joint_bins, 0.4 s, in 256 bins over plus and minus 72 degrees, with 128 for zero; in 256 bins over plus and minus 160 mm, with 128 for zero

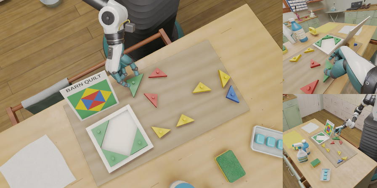R joints -34 29 122 -27 -54 128, 347 -389 949, 69 15 -71, 21 -98 0, 22, tips 15 21 125, 15 73 125, 6 43 74, -10 40 66, -21 39 60. Torso joints 448. Base. Camera 585 -558 1850, -19 17 -97, 68 74 0

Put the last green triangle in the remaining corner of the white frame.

128 129 128 128 129 129 59 128 128 128 128 128 128 128 128 128 128 128 128 128 128 128 128 128 128 128
